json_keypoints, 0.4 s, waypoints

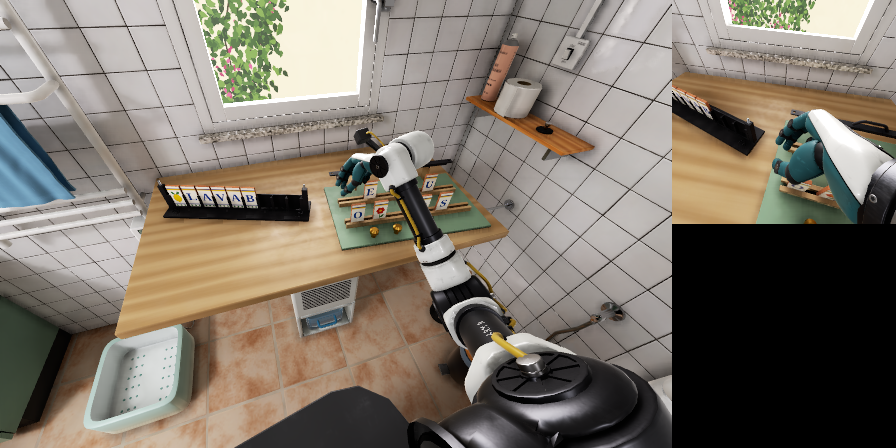R 574 -319 139, 16 50 -85, 95 -32 0, 20, tips 14 29 124, 24 65 125, 7 64 125, -10 40 66, -21 39 60. Base. Camera 89 -42 570, 62 -33 -72, -45 -89 2
{"arm": {"points": [554.3, -378.5, 240.9, 555.0, -312.3, 138.9, 593.0, -325.1, 138.7], "thumb": [14.5, 29.2, 124.1], "index": [24.1, 64.7, 125.5], "middle": [6.7, 63.9, 125.2], "ring": [-10.1, 40.0, 65.7], "little": [-21.1, 38.7, 59.5]}, "base": [0.0, 0.0, 0.000]}

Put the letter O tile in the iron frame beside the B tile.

{"arm": {"points": [515.0, -434.3, 241.4, 511.6, -367.6, 139.7, 550.4, -377.9, 139.5], "thumb": [14.6, 29.0, 124.2], "ring": [-10.2, 39.9, 65.7], "little": [-20.7, 38.8, 59.6]}, "base": [-0.1, 0.1, 0.000]}
